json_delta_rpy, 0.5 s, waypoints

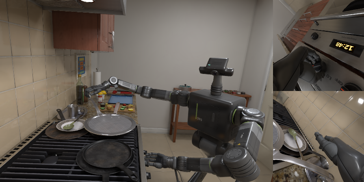R 602 -611 1067, 47 -1 -88, 87 14 47, 0, tips 64 96 80, 23 80 105, 5 84 111, -14 78 106, -32 69 91. L 454 -108 803, 85 -53 1, 46 74 49, 30, tips 15 -24 124, 22 -70 125, 4 -69 125, -12 -64 122, -28 -66 109. Base. Camera 993 549 1417, -55 -81 -22, -83 55 6

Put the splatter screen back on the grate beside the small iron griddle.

{"right": {"position": {"x": 0.1, "y": -0.4, "z": -0.3}, "thumb": {"thumb_x": -0.1, "thumb_y": 0.0, "thumb_z": 0.1}, "index": {"index_x": 0.1, "index_y": 0.1, "index_z": 0.2}, "middle": {"middle_x": 0.2, "middle_y": 0.3, "middle_z": 0.1}, "ring": {"ring_x": 0.0, "ring_y": 0.1, "ring_z": 0.0}, "little": {"little_x": 0.0, "little_y": 0.1, "little_z": 0.0}}, "left": {"position": {"x": 0.5, "y": -2.4, "z": -0.9}, "rotation": {"roll": 0.0, "pitch": 0.1, "yaw": -0.1}, "grip": 0.16, "thumb": {"thumb_x": 4.5, "thumb_y": -42.1, "thumb_z": -18.1}, "index": {"index_x": -1.7, "index_y": 26.0, "index_z": -8.9}, "middle": {"middle_x": 0.8, "middle_y": 14.1, "middle_z": -5.2}, "ring": {"ring_x": 0.0, "ring_y": 0.1, "ring_z": 0.0}, "little": {"little_x": 0.1, "little_y": 0.2, "little_z": 0.0}}, "base": {"forward": 0.1, "left": -0.2, "turn_left": 0.0}}
